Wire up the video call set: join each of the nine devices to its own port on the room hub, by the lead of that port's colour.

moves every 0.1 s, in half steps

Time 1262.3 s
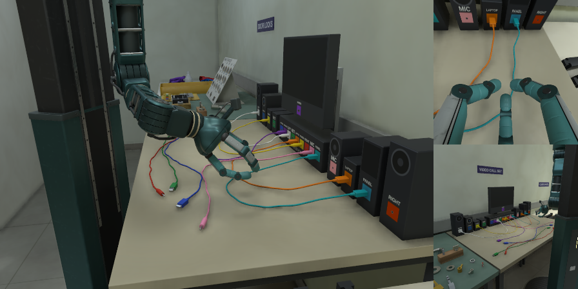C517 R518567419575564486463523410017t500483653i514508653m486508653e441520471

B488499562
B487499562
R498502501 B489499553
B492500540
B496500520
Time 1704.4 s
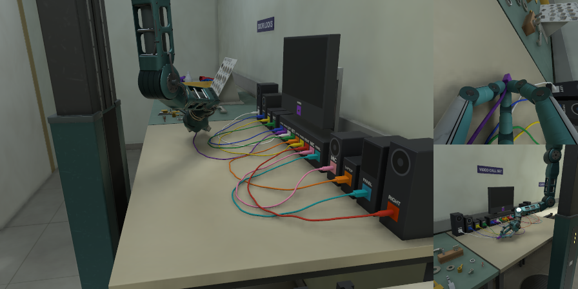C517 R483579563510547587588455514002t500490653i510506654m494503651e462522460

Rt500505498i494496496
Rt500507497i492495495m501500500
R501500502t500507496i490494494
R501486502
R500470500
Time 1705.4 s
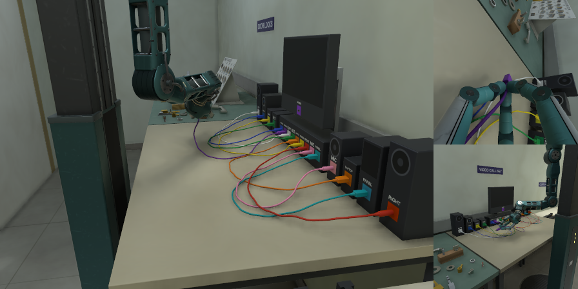C517 R489564559517547587588453508001t500491653i509505653m494503652e459522455

R587480442505530493500
R591482441504532491500
R591484441504532491500
R591484441504532491500
R588484440504532491500
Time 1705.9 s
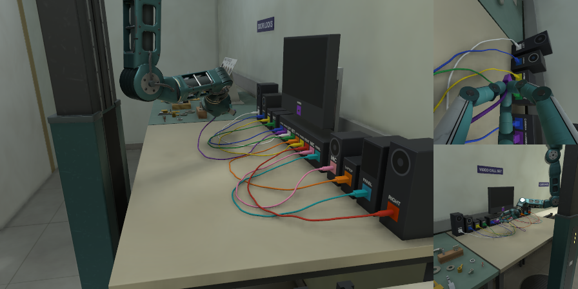C517 R514559543543541581583448482001t500491653i509505653m494503652e452521453

R582484445504530491500
R573488450503526492500
R560490459504522494500
R546492470502516495500
R526496485501510497500
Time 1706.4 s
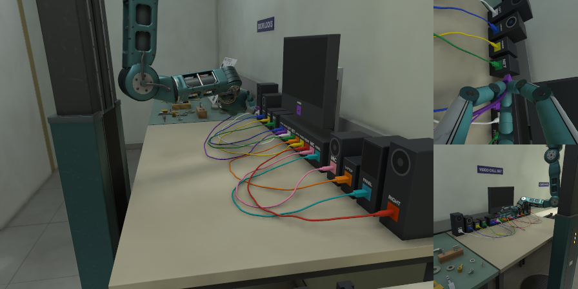C517 R531555532560535571575444464001t500491653i509505653m494503652e450521455

hold
hold
hold
hold
B499500500
B491500500
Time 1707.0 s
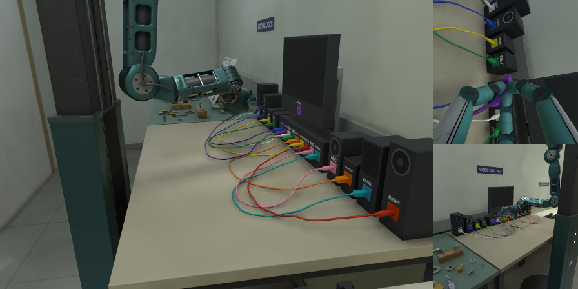C517 R533554531563535570573443462001t500491653i509505653m494503652e450521455

B477500500
B462500496
R488498499 B450501490
B444501490
B443502491
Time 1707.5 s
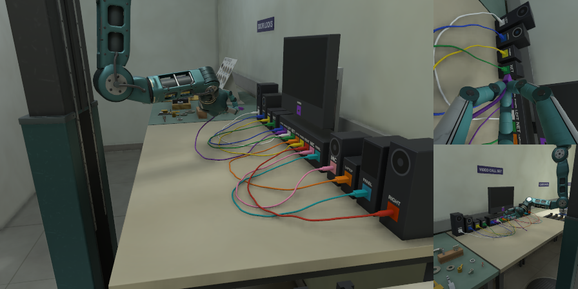C517 R512554531562535570574443463001t500491653i509505653m494503652e430521455

B450502493
B461502495
B476502498
hold
hold
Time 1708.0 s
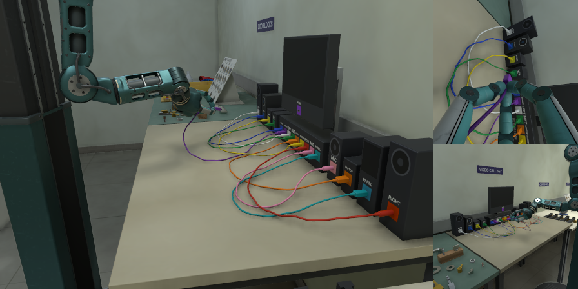C517 R494554530563535569573443462001t500491653i509505653m494503652e412521454

hold
hold
hold
hold
hold
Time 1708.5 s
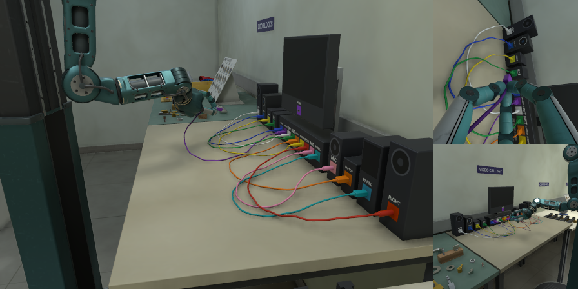C517 R495554530563535569573443462001t500491653i509505653m494503652e413521455

hold
hold
hold
B500500500
R503500496500502500500
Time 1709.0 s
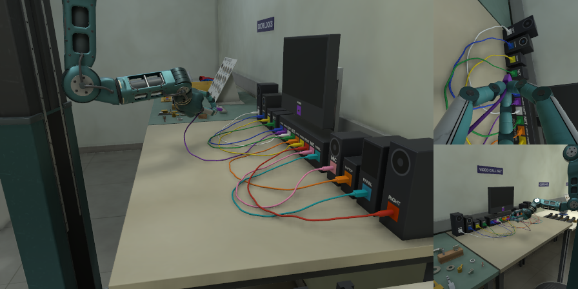C517 R496554530563535570573444462001t500491653i509505653m494503652e413521455

R518498487501506497500
R535494476503512496500
R552492465502520495500
R563490457504524494500
R575486449504528491500
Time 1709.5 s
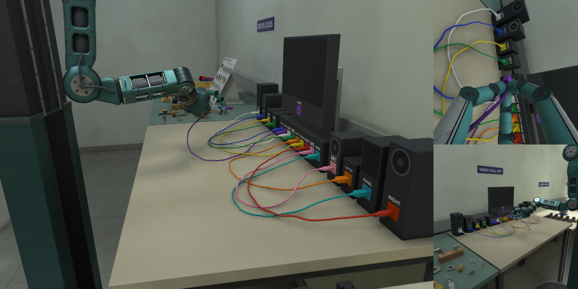C517 R506552523572531562566442452001t500491653i509505653m494503652e414522456

R581484443504530491500
R584484440504532491500
R586484439504532491500
R586484439504532491500
R582484441504530491500
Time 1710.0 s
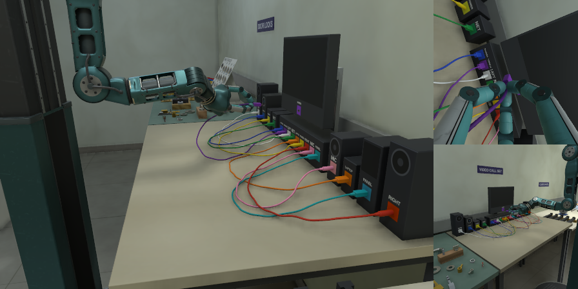C517 R528547507589522540545440434001t500491653i509505653m494503652e420522460

R574486447503528492500
R563492457504522494500
R547508474503514496500
R538520486501508497500
R530530496
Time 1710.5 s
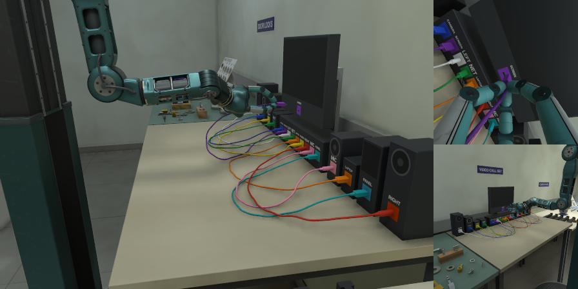C517 R543546497595517526531440426001t500491653i509505653m494503652e429522461

R523530502500502500500
R520524504
R515516504
R508508503
hold
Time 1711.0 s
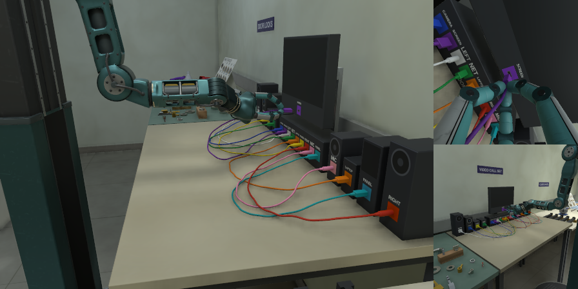C517 R549551497595517525530440426001t500491653i509505653m494503652e434522462

hold
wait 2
R504504500
R510504502
R513502503
R513502503
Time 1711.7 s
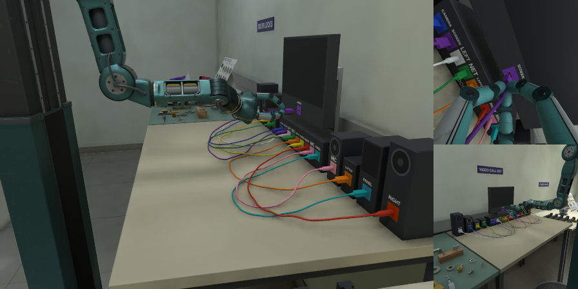C517 R550552498595517525530440426001t500491653i509505653m494503652e436522462

R510502502
R507502501
hold
hold
R500502500
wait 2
R503502501
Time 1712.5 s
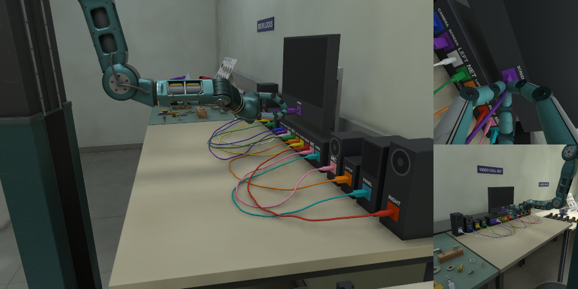C517 R552552498595517525530440426001t500491653i509505653m494503652e437522462

R504502500
R504502500
R504502500
hold
hold
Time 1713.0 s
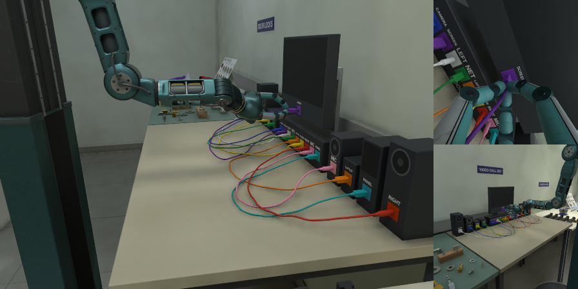C517 R553552498595517525530440426001t500491653i509505653m494503652e438521462

hold
R502504499
hold
R504502498
hold
R504502500
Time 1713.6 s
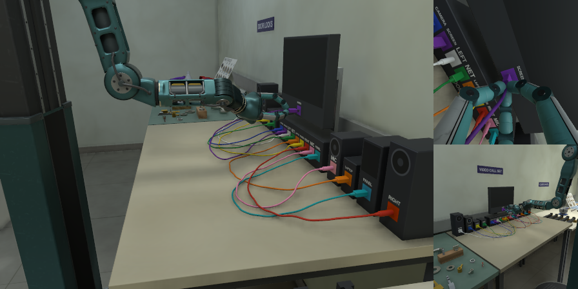C517 R553552498595517525530440426001t500491653i509505653m494503652e439521462

hold
Rt500501500i497499500
Rt500502500i496498500m501500499
Rt500503499i494496499
Rt500505498i492495497m501499498
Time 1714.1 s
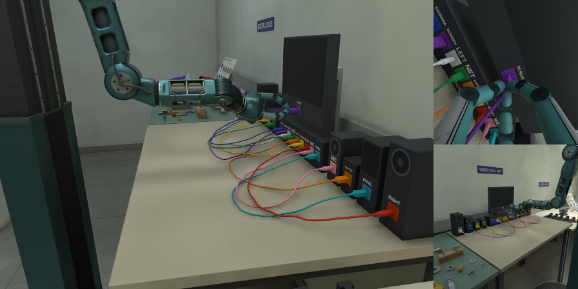C517 R553552498595517525530440426001t500490654i509505654m494503651e439521462

R505502502t500506496i490495495
Rt500508495i490494494m501499499
R507502501
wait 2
R503504501
hold
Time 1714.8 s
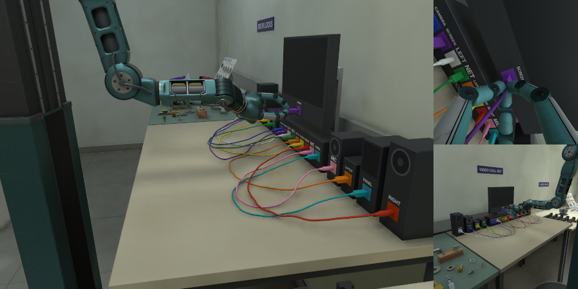C517 R553552498595517525530440426000t500490653i508505653m494503650e439521462

R500504500
hold
hold
hold
hold
R502502499496500500500
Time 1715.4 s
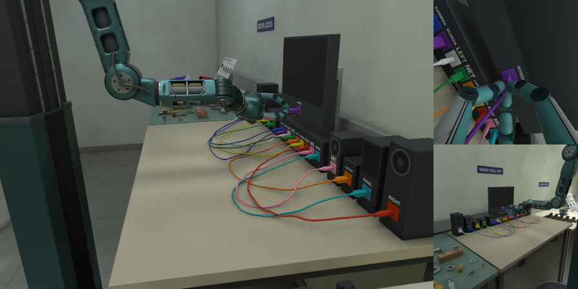C517 R553552498595517525530440426000t500490653i508505653m494503650e439521462

R502502499491500500500
R503502501493500499500
hold
R504502500
R506502499
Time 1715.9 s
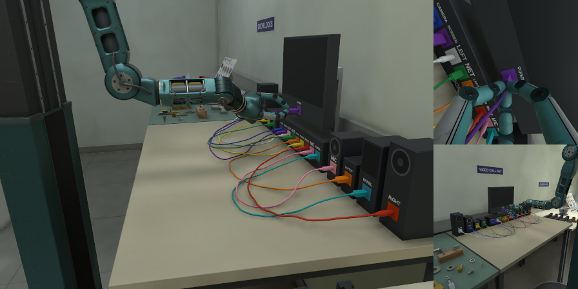C517 R553552498595517524530436429000t500490653i508505653m494503650e439521463

R507504501
R507504501
hold
hold
R504502500
R502502499
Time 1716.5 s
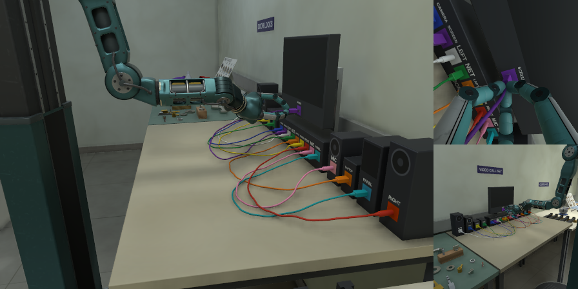C517 R553552498595517524530436429000t500490653i508505653m494503650e439521463

R499502498
R497504499
R497504499
R499504498
hold
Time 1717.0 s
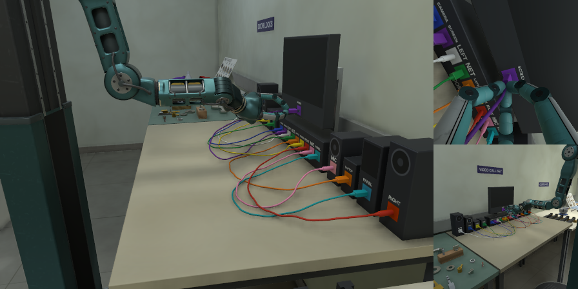C517 R553552498596517524529436429000t500490653i508505653m494503650e439521462

hold
hold
R501502502t500503500i498499499m500500502
R503500501t500504499i498499497
R505500502t500506499i496498496m500500502
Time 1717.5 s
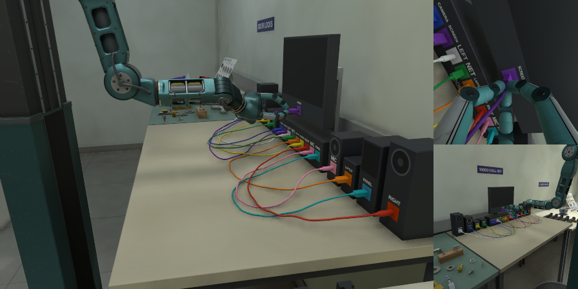C517 R553552498595517524530437429002t500490653i509505653m494504652e439521462

R507500501t500507497i494497495
R507502501t500508496i492495495m502499498
R507502501i489494495m503498496
R509502500
R510502502
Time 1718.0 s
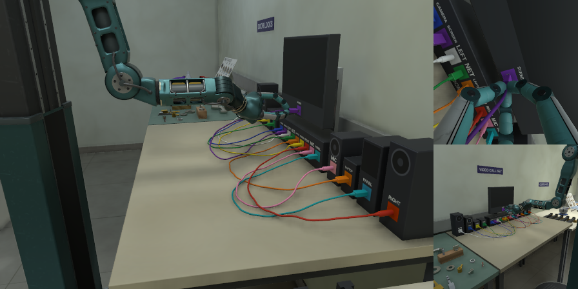C517 R554552498595517524530437429001t500492653i509505652m494504651e439521463

R510502502t500500499i497498500m501499500
R512502501i496497500m502499500
Ri494497500
R512502501i492495498m504498500
Rt500504498i490494496
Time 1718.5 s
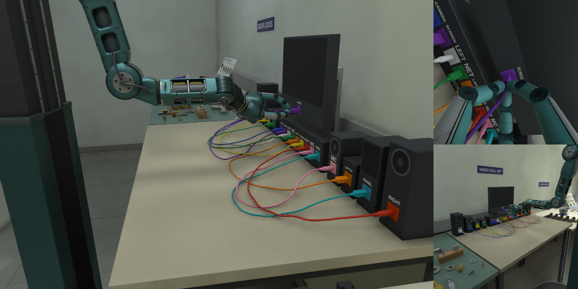C517 R554552498595517524530437429002t500489653i509505655m494503652e440521463

R510502502t500507498i489494494m505497499
hold
hold
Rt500503498i499499497m500500498
R513504503t500504497i500500498m498501498
R513504503t500506496i500500498m497502499
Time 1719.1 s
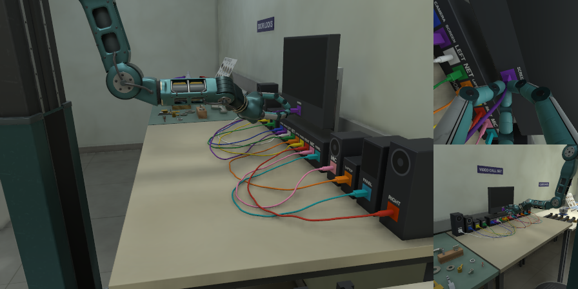C517 R555552498595517524530437429002t500490653i510506654m494504651e440521463

R513502503t500507496i497498496m499501498
Rt500508497i494496496m501500500
R512502501i491495495m502499501
hold
R513502503t500499501i495497501m502499502
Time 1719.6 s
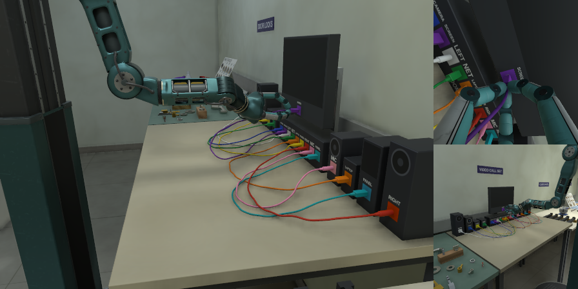C517 R555552498596517524529437429002t500492652i510506652m493504650e441521463

R515502504t500498501i493496500m504498501
Rm505497501
Ri490494497
R515502504t500502499i487493494
Rt500504498i486492492
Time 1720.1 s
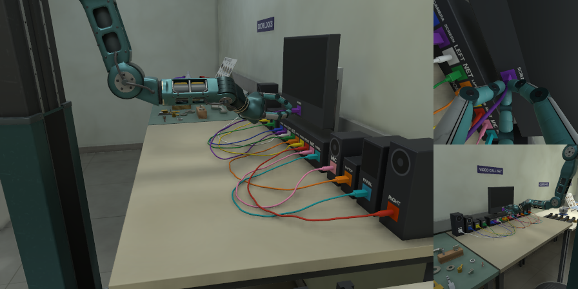C517 R555552498595518524530437429002t500490653i510506656m495503653e441521463

hold
hold
R510500502
R505500502
R500500500
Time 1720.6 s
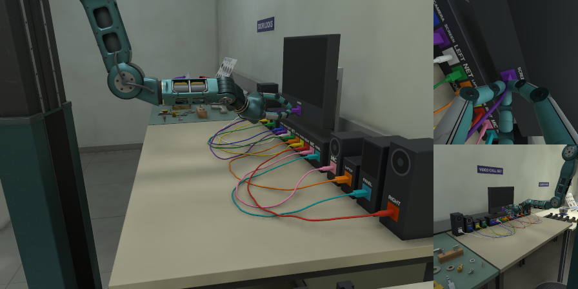C517 R555552498596517524529437429001t500490653i510506655m495503653e441521463

R496500500
R494502501t500502499i497498497
R496502500t500504498i498499497m504498499
Rt500505497i499499497
Rt500507497i497498497m505497499
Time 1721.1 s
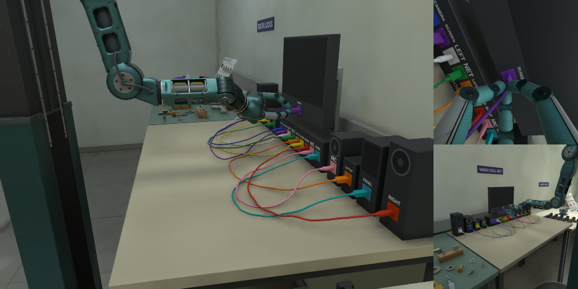C517 R555552498596517524529437429001t500490653i510506653m495503654e440521463

Rt500500499i498499499m496502498
Rt500493499i503502499m490506497
Rt500486499i509505499m483510496
Rt500485499i511506499m487508500
Rt500493500i507504500m493504501
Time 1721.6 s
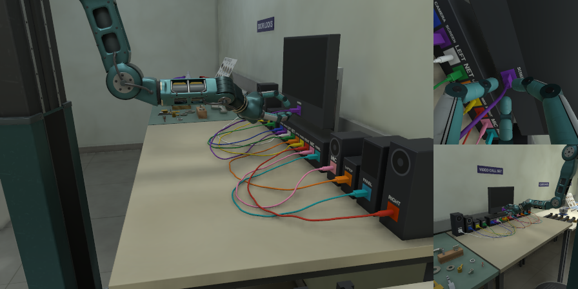C517 R554552498596517524529437429028t500476652i518511652m481511651e440521463

Rt500499501
Rt500502501m500500501
hold
hold
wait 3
R496492500t500494500i505503501m495503500
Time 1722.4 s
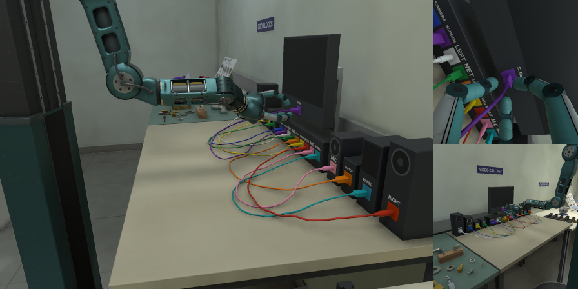C517 R554552498596517524529437429029t500478653i519511652m480511653e440521463

R490480498t500490500i509505501m491505500
R483468497
R476460497i505503500
R457460495502496508500
R440468492505492518500
